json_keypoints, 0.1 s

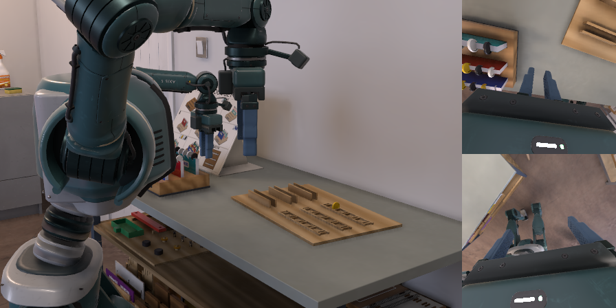R 290 -200 339, 0 0 -100, 0 -100 0, 110. L 240 567 135, -1 1 -100, 48 -88 -1, 20. Base. Camera 203 -1163 546, 6 97 -23, 100 -6 0
{"right": {"points": [289.5, -200.2, 458.6, 289.8, -135.0, 338.7, 289.7, -265.0, 338.5]}, "left": {"points": [241.4, 565.7, 255.4, 249.6, 549.0, 135.2, 230.4, 584.6, 135.7]}, "base": [0.0, 0.0, 0.000]}

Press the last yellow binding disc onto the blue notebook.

{"right": {"points": [289.7, -200.3, 458.4, 289.8, -135.1, 338.5, 289.7, -265.1, 338.3]}, "left": {"points": [285.8, 542.8, 247.4, 295.0, 525.9, 127.3, 276.0, 561.7, 127.6]}}
